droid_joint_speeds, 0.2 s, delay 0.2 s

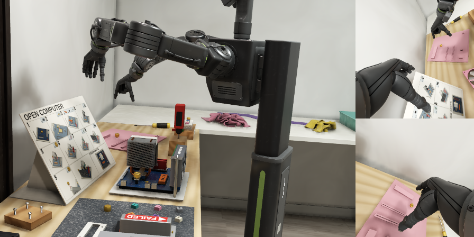R joints 102 14 -112 91 62 -66 88, 581 7 231, 0 -2 -100, 100 -1 0, 60, tips 13 -11 103, 13 87 104, 5 37 62, -8 33 56, -18 33 50. L joints 130 75 -120 113 98 -57 7, 495 295 350, 0 0 -100, -87 50 0, 81, tips 13 10 103, 18 -89 104, 3 -90 105, -11 -90 102, -24 -88 86. Torso joints 746. Base. Camera -461 1442 513, 46 -87 -20, -88 -48 6

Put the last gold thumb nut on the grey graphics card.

[0.01, -0.01, 0.00, 0.01, 0.00, -0.01, 0.01, 0.25, 0.000, 0.000, 0.000, 0.000, 0.000, 0.000, 0.000, 0.000, 0.000, 0.000, 0.000, 0.000, 0.000, 0.000, 0.000, 0.01, 0.02, 0.00, 0.01, 0.00, -0.01, -0.01, 0.00, 0.000, 0.000, 0.000, 0.000, 0.000, 0.000, 0.000, 0.000, 0.000, 0.000, 0.000, 0.000, 0.000, 0.000, 0.000, 0.000, 0.053, -0.015, -0.09]
